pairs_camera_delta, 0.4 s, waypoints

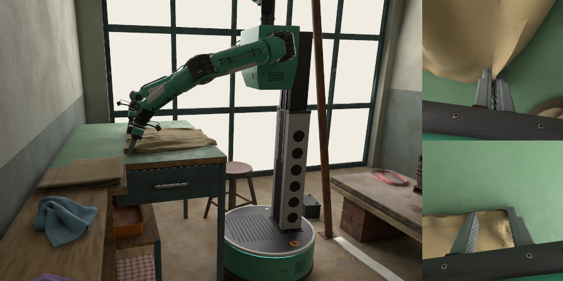R -507 -69 1912, -26 95 17, -28 -25 93, 41. L -381 47 1460, -37 92 13, 27 25 -93, 4. Base. Camera 1225, 1 -97 -25

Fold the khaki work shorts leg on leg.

R: position x=-1 y=+1 z=+8 rotation rx=+0.4 ry=-0.4 rz=-0.2 grip=+13 | L: position x=+0 y=+1 z=+0 rotation rx=-0.1 ry=+0.5 rz=-0.2 grip=+2 | base forward=+0 left=+0 turn_left=+0.0
